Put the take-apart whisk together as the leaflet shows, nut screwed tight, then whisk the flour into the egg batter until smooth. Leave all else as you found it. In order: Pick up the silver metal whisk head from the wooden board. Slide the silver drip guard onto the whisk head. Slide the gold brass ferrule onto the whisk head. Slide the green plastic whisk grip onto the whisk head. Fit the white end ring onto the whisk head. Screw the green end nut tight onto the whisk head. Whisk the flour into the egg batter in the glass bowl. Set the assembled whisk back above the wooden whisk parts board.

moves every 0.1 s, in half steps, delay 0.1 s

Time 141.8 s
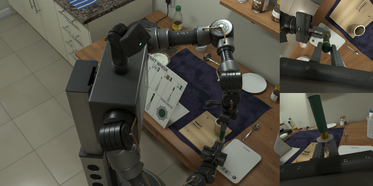C548 R591853496548501588588500452013e508837396 L589827494499600497543503590024e584739553

hold
R500498500500500500539
hold
hold
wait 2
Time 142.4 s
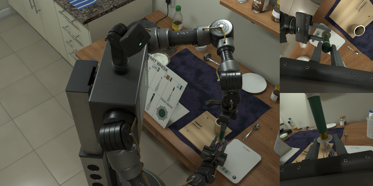C548 R591852496548501588588500452052e508837396 L589827494499600497543503590024e584739553

L500498500
R500496500
R500488500
R500472500
R499454503500500500497
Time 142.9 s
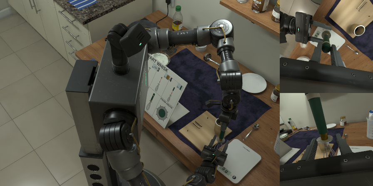C548 R591851496548501588588500452052e508837396 L589827494499600497544503590024e584739553

R502452504
R502462505
R502476504500500500495
hold
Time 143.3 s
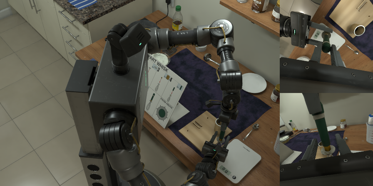C548 R591843497548501588588500452044e510835394 L589827494499600497544503590024e584739553

hold
hold
R498500501500500500460
R498500501500500500460
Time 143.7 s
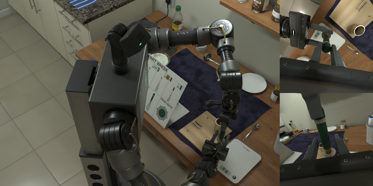C548 R591842497548501588588500452044e510835394 L589827494499600497544503590024e584739553

R500500500500500500470
R500500500
hold
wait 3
L498500501499546498500
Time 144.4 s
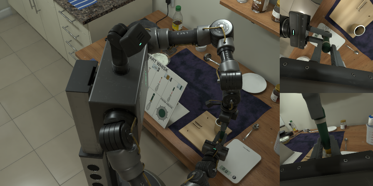C548 R591842497548501588588500452020e510835394 L589827494499600497543503590024e584739553

L498500501498594496500e496478500
L499498503498620496500
L499498503498622496500
L500498500500622496500e494474492
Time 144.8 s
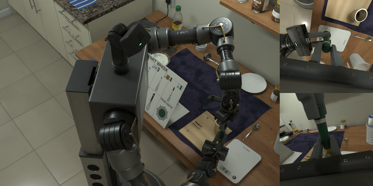C548 R591842497548501588588500452020e510835394 L589827494499600496588503548024e584735553

L500500500500622496500
L500500500500622496500
L500500500500622496500e491472489
L500498500498624495500
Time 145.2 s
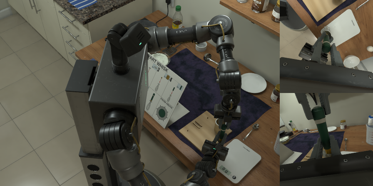C548 R591842497548501588588500452020e509835394 L589827494499600497597501477024e583732552

L500498500498622495500
L500500500498624496500e489472485
L500500500500624496500
L500500500499622494500
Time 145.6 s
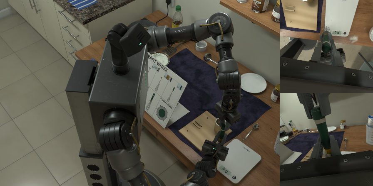C548 R591842497548501588588500452020e509835394 L589827494498600496546497411024e581726549

L499500498498622495500
L498500501498622496500e487474482
L498498501500624496500
L498500501500624496500e494490492
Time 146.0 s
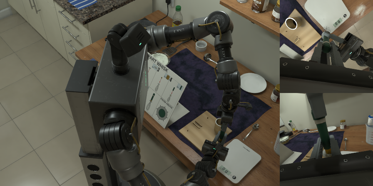C548 R591842497548502588588500452020e509835394 L589827494499600496455496411024e578720545

L497500499498622496500
L500500500498622496500e502504504
L500500500498622496500e500500500
L498500501498624496500e503504501
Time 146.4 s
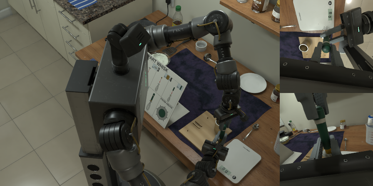C548 R591842497548502588588500452021e509835394 L589827493499600497407497464024e577720545

L498500501498626495500e500498500
L496500502498624495500e501502502
L498500501500614496512
L498500501501578497500
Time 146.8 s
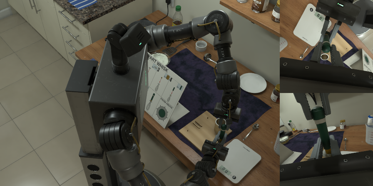C548 R591842497549502587587500451020e509835394 L589827493499600496412501547024e578720545

hold
hold
L500500500500492500500
L501500502501452502500
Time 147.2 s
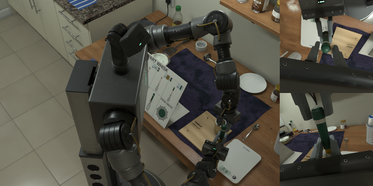C548 R591842497548501588588500452020e510835394 L588827493499600497432501574036e577719544

L501500502499406503500
L501500502500382504500
L500500500502374504500
L500500500502376504500
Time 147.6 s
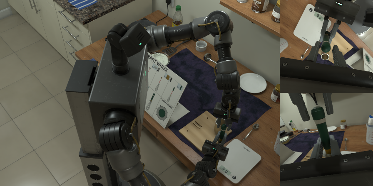C548 R591842497548501588588500452020e510835394 L589827494499600496404500529036e579723547

L500498500502374504500e509522511
L500498500502374504500
L500500500502374504500
L498502501502374504500
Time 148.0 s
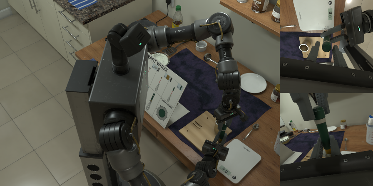C548 R591842497548501588588500452020e510835394 L589827494499600497422497437036e582729550

L500500500502376504500e508524508
L500500500502376504500
L500500500500384504464
L498500501500424504500
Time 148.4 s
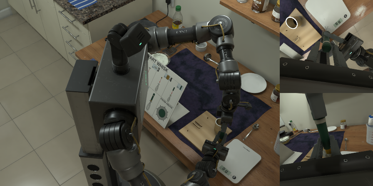C548 R591842497548501588588500452020e510835394 L589827494499600497498497400036e583734552

L500500500501468502500
hold
hold
hold
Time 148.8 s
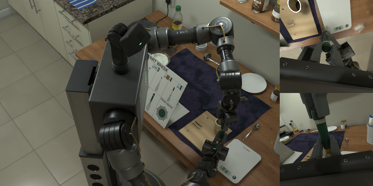C548 R591842497547501588588500453020e510835394 L589827494499600496522497402024e584735553

hold
hold
L499500503499528498500
L498500501499552498500e495482494
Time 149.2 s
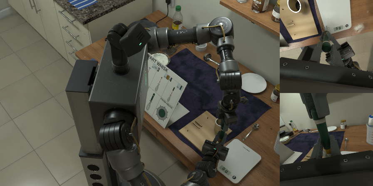C548 R591842497548502588588500452020e510835394 L589827494499600496516497401024e583735553

L498500501499546498500
L498500501500522500500
hold
hold
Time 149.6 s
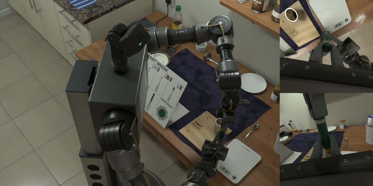C548 R591842497548502587587500452020e509835394 L589827494499600496496496400024e583733552

L500500500500502500512
hold
hold
hold
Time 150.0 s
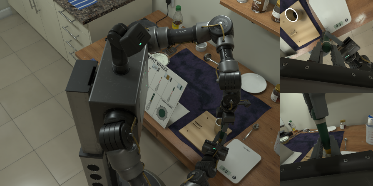C548 R591842497548501588588500452020e509835394 L589827494499600496496496400035e583733552

hold
L500506500
L500512500
L498518501500502500500
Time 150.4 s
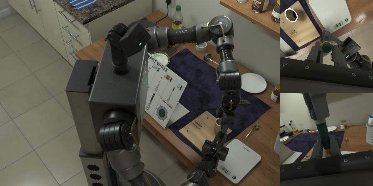C548 R591842497548501588588500452020e510835394 L589828494499600496495496400036e583733552

L500518500
L499518498500502500500
L500516500500502500464
hold
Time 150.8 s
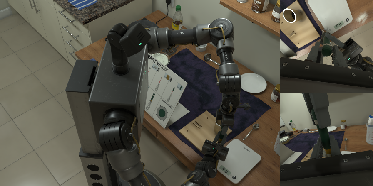C548 R591842497548501588588500452020e510835394 L589832493498600496494496400036e583736551

hold
L500500500
hold
hold
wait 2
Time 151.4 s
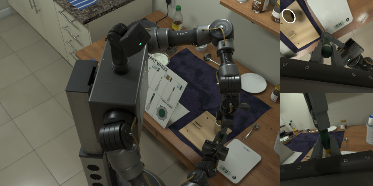C548 R591842497548502588588500452020e510835394 L589832493498600496494496400024e584737551

R500498500502500499524
hold
hold
hold
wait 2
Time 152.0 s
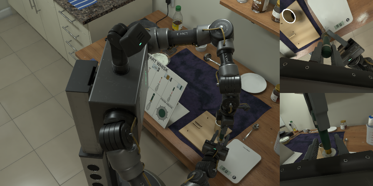C548 R591842497548501588588500452044e510835394 L589833494498600496494496400024e584737551

R496500495500500500504
R492500488
R485500472500500500509
R475500454
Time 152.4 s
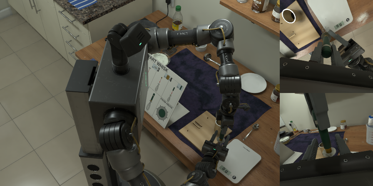C548 R590842495548501588588500452054e508835392 L589833494498600496494496400024e584737551

R465496437500500500512 L498492501
R460492424 L496478502502500499500
R460490424500500500508 L498456505504500498500
R462488429 L498430510505500496500
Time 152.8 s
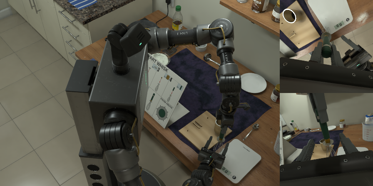C548 R583841482548501588588500452075e499831380 L589830494499600497494497400024e583734551

R469490446500500500503 L494420527
R477492464 L491430554500500496500
R487496482 L490456586498500495500
R498498495 L491482611493500494500
